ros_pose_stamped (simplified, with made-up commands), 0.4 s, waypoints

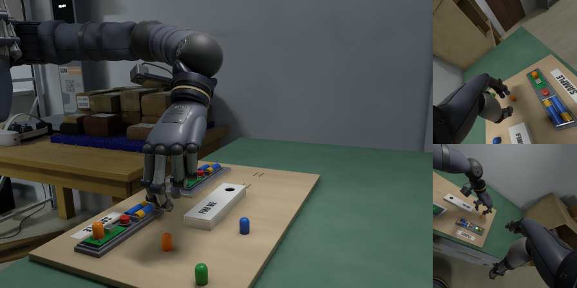R 446 -63 297, 0 0 -100, 100 0 0, 96, tips 15 -12 123, 21 106 124, 4 106 125, -13 107 122, -28 104 102. L 657 53 85, 0 1 -100, -25 97 1, 26, tips 14 -27 124, 24 -67 125, 6 -68 126, -10 -40 66, -21 -39 59. Camera 999 -323 286, -55 80 -24, 83 56 -3
right_pose: {position: {x: 0.4462, y: -0.0632, z: 0.2974}, orientation: {x: -0.707, y: -0.707, z: 0.000, w: 0.000}}
right_gripper: {position: 0.0960}
right_thumb: {thumb_x: 0.0149, thumb_y: -0.0120, thumb_z: 0.1231}
right_index: {index_x: 0.0211, index_y: 0.1056, index_z: 0.1242}
right_middle: {middle_x: 0.0039, middle_y: 0.1063, middle_z: 0.1253}
right_ring: {ring_x: -0.0125, ring_y: 0.1067, ring_z: 0.1216}
right_little: {little_x: -0.0281, little_y: 0.1044, little_z: 0.1022}
left_pose: {position: {x: 0.6569, y: 0.0526, z: 0.0851}, orientation: {x: 0.127, y: -0.992, z: -0.004, w: 0.002}}
left_gripper: {position: 0.0258}
left_thumb: {thumb_x: 0.0145, thumb_y: -0.0267, thumb_z: 0.1242}
left_index: {index_x: 0.0239, index_y: -0.0672, index_z: 0.1254}
left_middle: {middle_x: 0.0059, middle_y: -0.0677, middle_z: 0.1257}
left_ring: {ring_x: -0.0098, ring_y: -0.0403, ring_z: 0.0658}
left_little: {little_x: -0.0214, little_y: -0.0388, little_z: 0.0595}

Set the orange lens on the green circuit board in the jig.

right_pose: {position: {x: 0.4459, y: -0.0632, z: 0.2971}, orientation: {x: -0.707, y: -0.707, z: 0.000, w: 0.000}}
left_pose: {position: {x: 0.6675, y: 0.0307, z: 0.0769}, orientation: {x: 0.191, y: -0.982, z: 0.000, w: -0.003}}
left_gripper: {position: 0.0260}
left_thumb: {thumb_x: 0.0146, thumb_y: -0.0265, thumb_z: 0.1242}
left_index: {index_x: 0.0239, index_y: -0.0669, index_z: 0.1254}
left_ring: {ring_x: -0.0098, ring_y: -0.0404, ring_z: 0.0656}
left_little: {little_x: -0.0210, little_y: -0.0392, little_z: 0.0588}
